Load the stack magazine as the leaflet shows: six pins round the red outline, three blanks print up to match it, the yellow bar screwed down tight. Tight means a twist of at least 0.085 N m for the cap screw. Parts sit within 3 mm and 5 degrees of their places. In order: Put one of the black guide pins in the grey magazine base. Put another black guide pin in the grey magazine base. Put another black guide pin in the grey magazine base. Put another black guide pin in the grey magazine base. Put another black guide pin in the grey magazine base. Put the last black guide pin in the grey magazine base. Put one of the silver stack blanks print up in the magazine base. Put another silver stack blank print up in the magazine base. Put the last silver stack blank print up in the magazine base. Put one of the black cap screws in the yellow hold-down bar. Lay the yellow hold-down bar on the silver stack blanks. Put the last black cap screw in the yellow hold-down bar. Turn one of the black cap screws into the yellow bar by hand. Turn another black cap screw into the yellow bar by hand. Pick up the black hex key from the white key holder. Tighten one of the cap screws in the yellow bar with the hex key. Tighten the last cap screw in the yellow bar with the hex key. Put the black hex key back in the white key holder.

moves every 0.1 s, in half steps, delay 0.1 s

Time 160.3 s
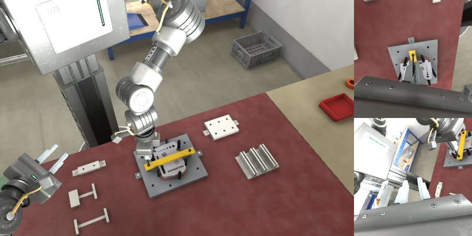C552 R425652343523536590567561458024e357591323 L479699365501600500500500600004e506597410

L505482504502496499500
L507472502499490498500
L512474503500460500500
L518486507500426500500
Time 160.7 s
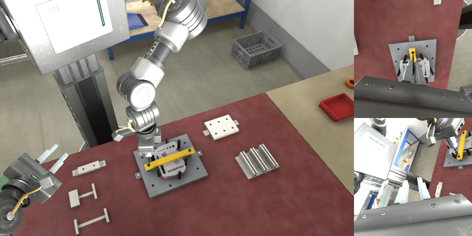C552 R425652343523536590567561458024e357591323 L480695366501600500493500600004e507594411

L524494509500410500500
L527498510500408500500
L529498509498406501500
L527498510498408501500
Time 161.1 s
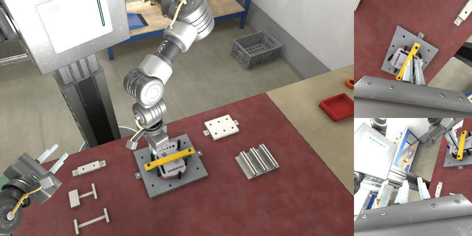C552 R425652343523536590567561458024e357591323 L485693367500600500434500575004e513597414

L527498510500408500500
L526498511500406500500e520496513
L527498510500406500500e516496511
L527496510500408500500e521494514
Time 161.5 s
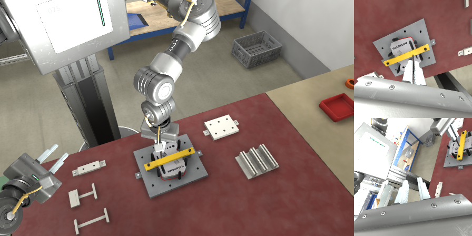C552 R425652343523536590567561458024e357591323 L492693369500600500400500507004e520599418

L526498511500408500500e521498514
L527498510500406500500e521504514
L527498510500406500500e517500512
L527498510500408500500e518496514
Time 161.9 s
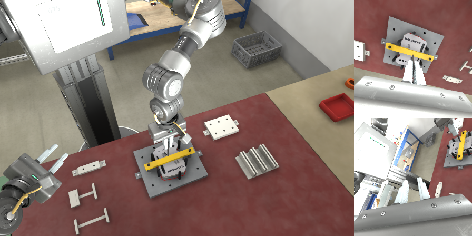C552 R425652343523536590567561458024e357591323 L497693371500600500414500449004e523600420

L526496508500408500500e518498514
L527498510500406500500e519496516
L527498510500406500500e519500516
L527498510500406500500e515494514
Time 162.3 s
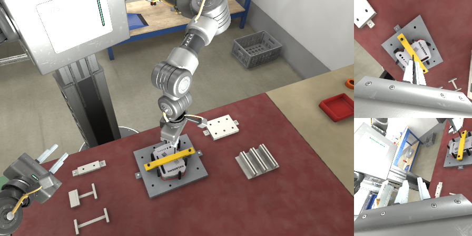C552 R425652343523536590567561458024e357591323 L502692373500600500466500406004e527599423

L527498510500408500500e515496514
L527496510498406501500e520504517
L524498509498408501500e516498515
L527500510500408500500e515502514
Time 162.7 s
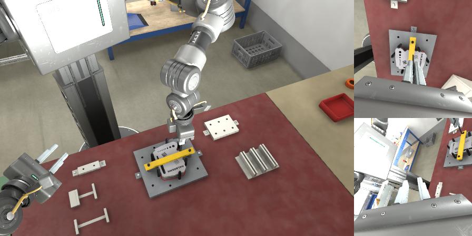C552 R425652343523536590567561458024e357591323 L508691375500600499533499406004e531599427

L527498510501406502500e511494512
L526500508500408503500e512494513
L523508508498420501500e515510514
L519516508500434500500
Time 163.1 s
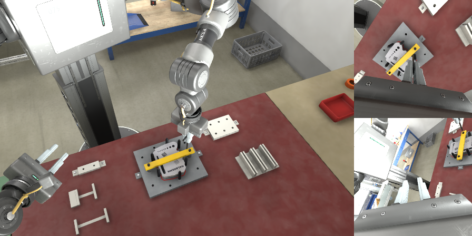C552 R425652343523536590567561458024e357591323 L514692377500600499588500453004e535599430

L512522506500460500500
L506524501
L502516499
hold
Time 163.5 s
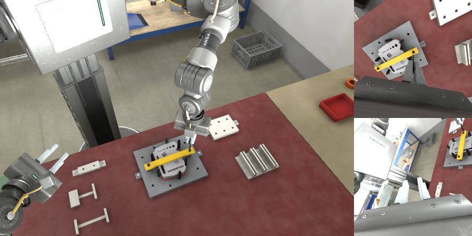C552 R425652343523536590567561458024e357591323 L516696378500600499595500469004e536603431

L498500501
hold
hold
hold
L501500504500502500500
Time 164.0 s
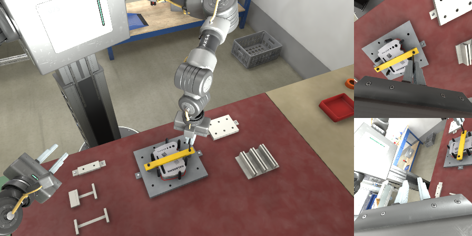C552 R425652343523536590567561458024e357591323 L516697378500600499595500469004e536604431

L502502509500506500500
L504504509
L503504508503504500500
L502506506503504500500
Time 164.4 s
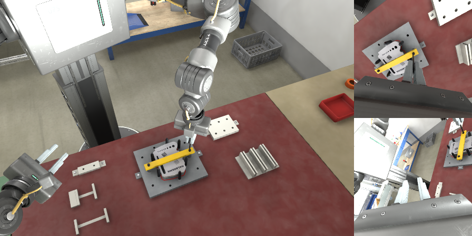C552 R425652343523536590567561458024e357591323 L516697379500600499594500467004e537604432

L500506503502506499500
L500506500500508500500
L500504500500514500500
L500504500500526500500
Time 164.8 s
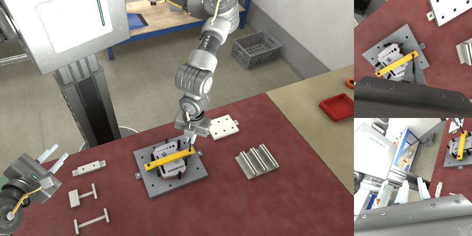C552 R425652343523536590567561458024e357591323 L516698380500600500592500461004e536604431

L500504500500538500500
L500504500500552500500
L498504501500564500500
L498506501500570500500e495482496
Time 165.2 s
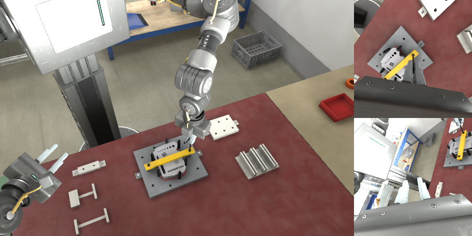C552 R425652343523536590567561458024e357591323 L516698380500600500576500435004e536602431

L500504503500570500500
L500504503500572500500
L500504503500572500500
L500504503501570502500
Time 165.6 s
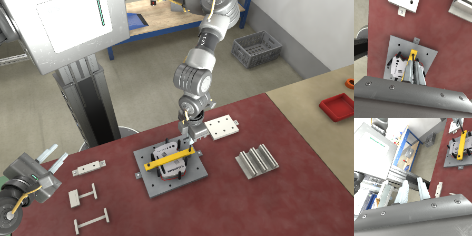C552 R425652343523536590567561458024e357591323 L516699380500600500539500408004e535599430

L500506503501570502500
L500504503500570500500e490482493
L500500503500570500500
L500500503502570499500e496490498
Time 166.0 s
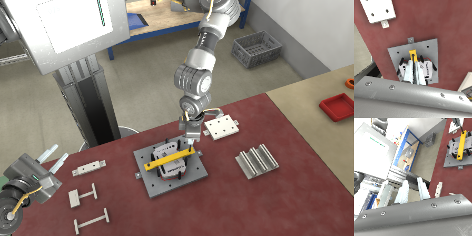C552 R425652343523536590567561458024e357591323 L516699380499600500488500401004e534596430

L500500503502570499500
L501500502500572500500e500498500
L501500502500568500500e505508504
L501500502500550500500
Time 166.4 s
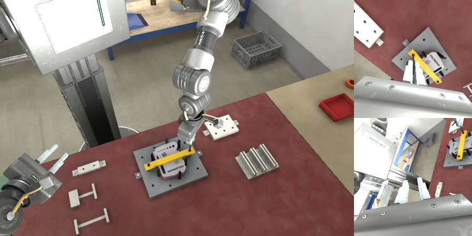C552 R425652343523536590567561458024e357591323 L516699380500600500440500420004e533595429

L501500502500532500500
L501500502500524500500
L501500502500524500500
L501500502500524500500
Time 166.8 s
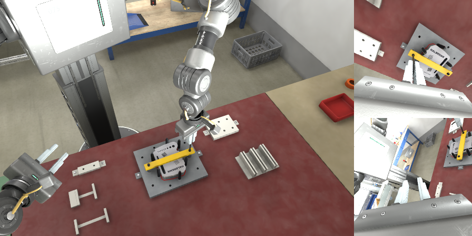C552 R425652343523536590567561458024e357591323 L516699380500600500419500442004e533595430

L501500502500524500500
L501500502502524499500
L501500502502524499500e503510500
L501500502500524500500
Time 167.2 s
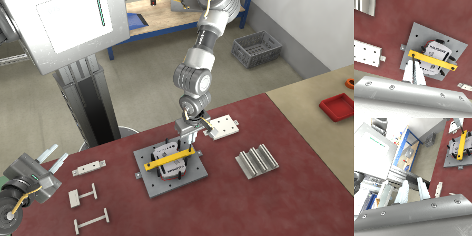C552 R425652343523536590567561458024e357591323 L516699380500600500410500457004e533595429

L501500502501524502500
L501500502500524500500
L501500502500526500500
L501500502500542500500
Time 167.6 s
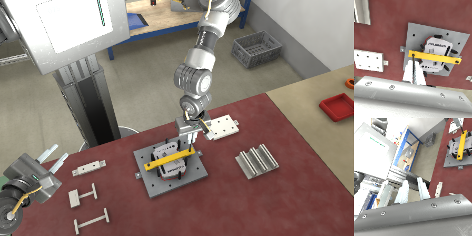C552 R425652343523536590567561458024e357591323 L516699380500600500404500471004e533595430

L501500502502560499500e499502498
L501500502502568499500
L501500502501570502500e500502500
L501500502500570500500e504508502
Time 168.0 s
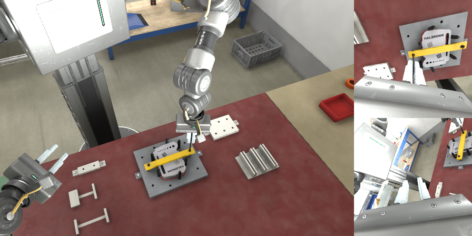C552 R425652343523536590567561458024e357591323 L517699380500600500401500516004e533595429

L500500500500568500500
L500500500501552502500
L500500500500500500500
hold
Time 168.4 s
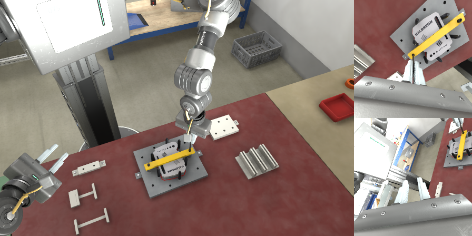C552 R425652343523536590567561458024e357591323 L517699380500600500415500553004e533595429

hold
hold
hold
hold
L498498501500494500500
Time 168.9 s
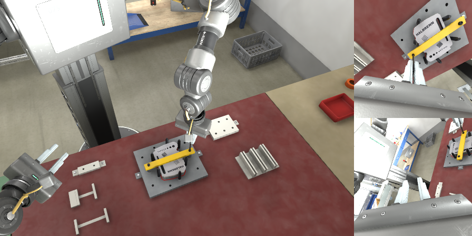C552 R425652343523536590567561458024e357591323 L517699380500600500411500546004e533596430

L500496503500488500500
L500496503500490500500
L500492500500494500500
L500482500
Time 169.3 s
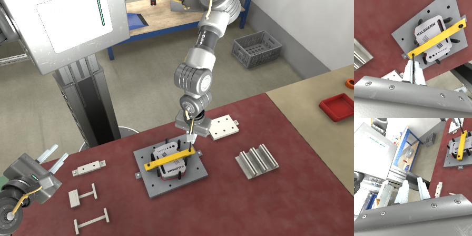C552 R425652343523536590567561458024e357591323 L517699381500600500409500541004e534596430

L497468500501498502500
L480448500499490508500
L459430498498480514500
L429430495500464527500
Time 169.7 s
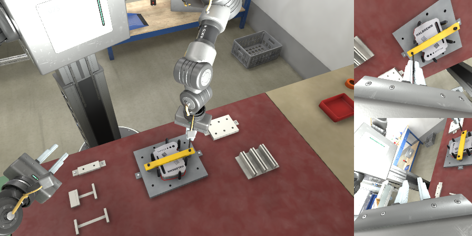C552 R425652343523536590567561458024e357591323 L515692380498600500407498537004e534592432

L405438493501452539500
L394442492503446545500
L393442490507446547500
L391440491511446549500e520528517
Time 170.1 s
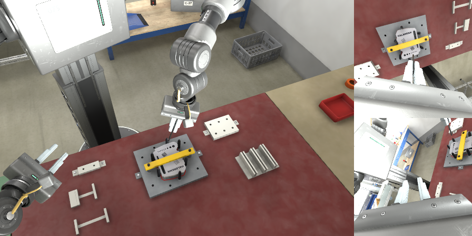C552 R425652343523536590567561458024e357591323 L494677379471596495404471501004e539592437

R501498502 L388438491516448548500e516534511
R510500510 L391438491520452547500e515544506
R523502520 L397442492523456548500e510548503
R546506538 L412450493521464542500
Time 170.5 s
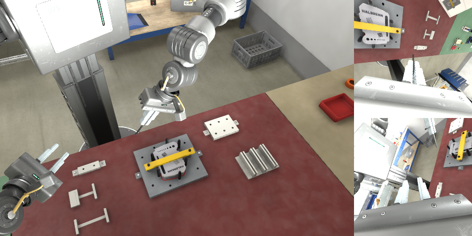C552 R426652344523536590567561458024e357591323 L474665377446584490422446467004e542597439

R567508553 L431458494518470534500
R581508565 L452470496513480525500
R583508568 L470482497508488517500
R571510562 L486492498
